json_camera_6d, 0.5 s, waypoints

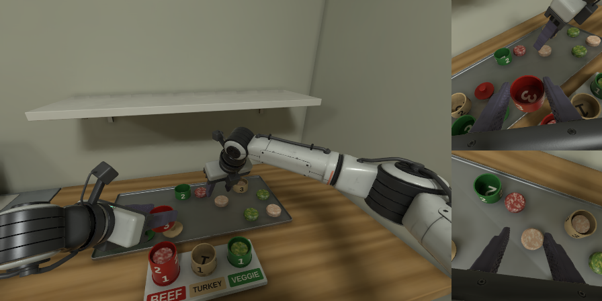R -25 133 653, -22 58 78, 90 -18 39, 60. L -159 151 471, 28 20 94, 94 14 -31, 59. Base. Camera 466, 0 -91 -41
{"right": {"position": [-0.025, 0.133, 0.653], "rotation": [-0.364, -0.794, 0.486, 0.904, -0.176, 0.390], "gripper": 0.060}, "left": {"position": [-0.159, 0.151, 0.471], "rotation": [0.190, -0.970, 0.152, 0.942, 0.136, -0.308], "gripper": 0.059}, "base": [0.000, 0.000, 0.000]}

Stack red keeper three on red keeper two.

{"right": {"position": [-0.016, 0.130, 0.672], "rotation": [-0.331, -0.805, 0.493, 0.922, -0.163, 0.352], "gripper": 0.060}, "left": {"position": [-0.138, 0.178, 0.417], "rotation": [0.185, -0.971, 0.153, 0.945, 0.133, -0.298], "gripper": 0.057}, "base": [0.000, 0.000, 0.000]}
